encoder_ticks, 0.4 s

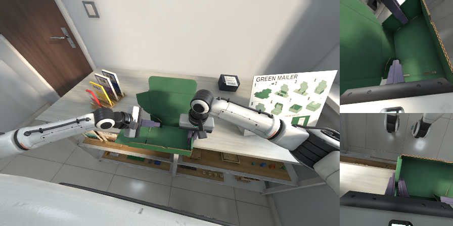R joints 65 18 -79 95 67 -95 72, 426 -35 806, 0 0 -100, -3 100 0, 8. L joints 34 62 -59 119 55 -37 136, 472 149 824, 49 -53 -69, -83 -4 -56, 0. Torso joints 348. Base. Head 11 49. Camera 146 15 1314, 64 13 -75, 19 -98 0
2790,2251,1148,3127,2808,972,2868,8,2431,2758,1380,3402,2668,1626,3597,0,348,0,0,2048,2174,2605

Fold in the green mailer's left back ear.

2787,2250,1145,3123,2805,974,2865,0,2475,2863,1408,3429,2936,1628,3453,0,347,0,0,2048,2174,2605
